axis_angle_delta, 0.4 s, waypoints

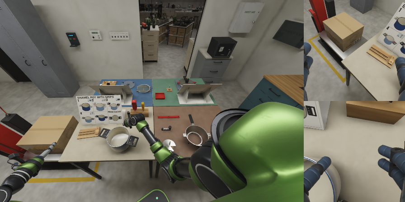R 651 -154 1048, 50 -23 -84, -25 -96 11, 74, tips 0 -46 146, 12 45 147, -12 45 147. L 562 367 1265, 82 22 -53, 25 -97 0, 126, tips 0 75 145, 12 -74 147, -12 -74 147. Base. Camera 104 -40 1848, 61 -35 -71, -50 -87 0

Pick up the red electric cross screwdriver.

right position: 9.5 -5.3 0.5; rotation: -0.18 -0.94 -0.28 30.6; gripper: 7.5; thumb: 0.0 0.0 0.0; index: 0.0 0.0 0.0; middle: 0.0 0.0 0.0
left position: 0.0 0.0 0.0; rotation: -0.73 0.68 0.04 0.1
base: 0.0 0.0 0.0
